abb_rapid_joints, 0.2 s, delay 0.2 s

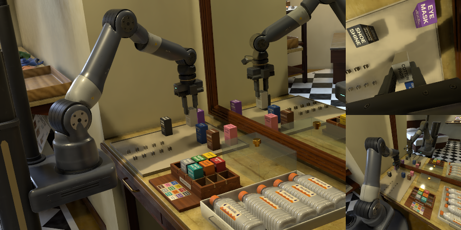R joints -13 47 69 0 64 107, 583 119 119, 0 0 -100, 100 -7 0, 32. Torso joints 366. Base. Camera -308 -1479 700, 43 85 -31, 87 -48 -10
MoveAbsJ [-12.9,47.2,69.1,-0.1,63.7,106.7], vmax, fine, tool0;
g_MoveTo 31.5;
Set_torso [366.4];
Set_base [0.0,0.0,0.0];

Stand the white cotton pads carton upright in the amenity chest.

MoveAbsJ [-5.6,37.4,78.1,-0.1,64.6,99.5], vmax, fine, tool0;
g_MoveTo 27.5;
